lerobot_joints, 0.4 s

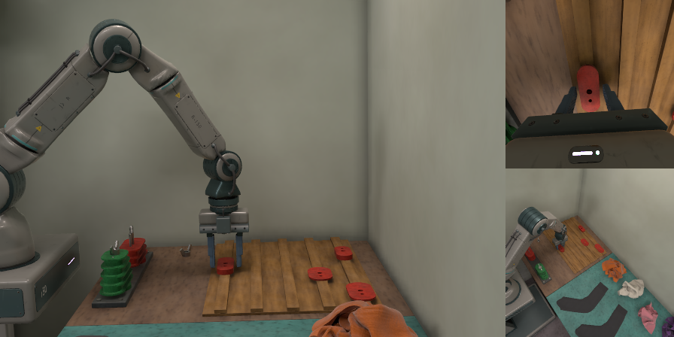R joints -4 39 16 109 -18 35 121, 526 137 31, 0 0 -100, 100 0 0, 49. Torso joints 499. Base. Camera 605 -1321 478, -1 99 -16, 100 0 -3
{"j1.pos": -3.6, "j2.pos": 38.9, "j3.pos": 16.2, "j4.pos": 109.1, "j5.pos": -17.6, "j6.pos": 34.6, "j7.pos": 121.2, "grip.pos": 45, "t1.pos": 498.6, "forward.pos": 0.0, "left.pos": 0.0, "turn_left.pos": 0.0}

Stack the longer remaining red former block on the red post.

{"j1.pos": -2.8, "j2.pos": 39.0, "j3.pos": 17.3, "j4.pos": 109.1, "j5.pos": -18.7, "j6.pos": 34.8, "j7.pos": 122.0, "grip.pos": 26, "t1.pos": 498.5, "forward.pos": 0.0, "left.pos": 0.0, "turn_left.pos": 0.0}
